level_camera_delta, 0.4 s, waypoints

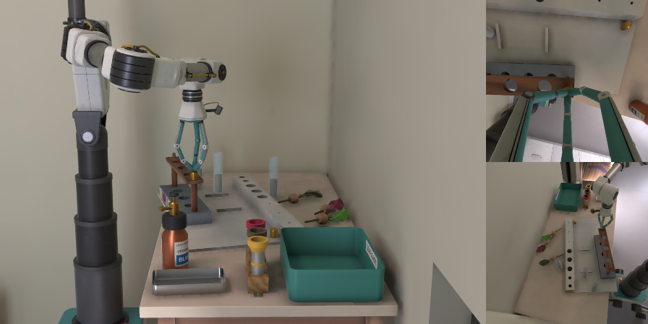R -145 522 2086, 1 100 1, -18 1 -98, 0, tips 0 -3 198, 4 3 198, -4 3 198. Base. Camera 705, 0 24 97, 100 0 0

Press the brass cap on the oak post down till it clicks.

R501499498499500500512t500508497i487492494m512492494 B500500500
